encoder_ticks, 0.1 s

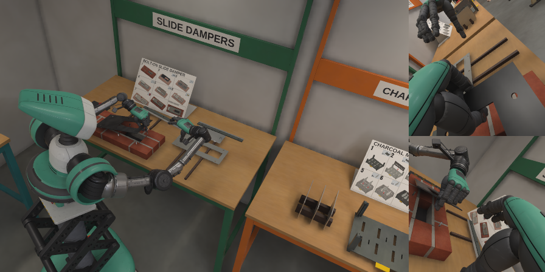R joints 74 14 -33 50 108 -86 -72, 612 -17 193, -5 58 -82, -6 81 58, 96, tips 15 -12 123, 21 106 124, 4 106 125, -13 107 122, -28 104 102. L joints 40 41 -16 102 88 -76 -41, 528 163 124, 11 -28 -95, -36 88 -30, 0, tips 16 -34 122, 16 -53 125, 6 -46 62, -10 -43 56, -22 -42 51. Torso joints 212. Base. Camera -245 -1133 1397, 52 54 -66, 76 -64 8
2891,2212,1670,2615,3273,1073,1230,96,15,-12,123,21,106,124,4,106,125,-13,107,122,-28,104,102,2498,2519,1865,3205,3045,1188,1584,0,16,-34,122,16,-53,125,6,-46,62,-10,-43,56,-22,-42,51,212,0,0,2048

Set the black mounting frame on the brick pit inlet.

2889,2213,1671,2620,3273,1074,1232,96,15,-12,123,21,106,124,4,106,125,-13,107,122,-28,104,102,2511,2515,1826,3195,3008,1179,1593,0,18,-50,117,18,-42,121,6,-45,63,-10,-43,56,-21,-41,51,212,0,0,2048
